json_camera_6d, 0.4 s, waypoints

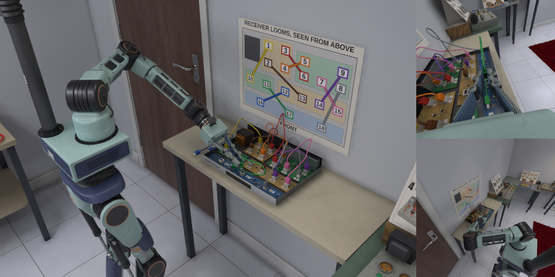R 115 84 1533, 61 72 -32, -75 40 -53, 11. Base. Camera 991, -6 -84 -55
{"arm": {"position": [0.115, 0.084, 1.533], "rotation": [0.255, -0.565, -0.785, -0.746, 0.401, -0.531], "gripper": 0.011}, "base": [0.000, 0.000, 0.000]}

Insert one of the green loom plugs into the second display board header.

{"arm": {"position": [0.116, 0.087, 1.538], "rotation": [0.253, -0.563, -0.787, -0.752, 0.397, -0.526], "gripper": 0.000}, "base": [0.000, 0.000, 0.000]}
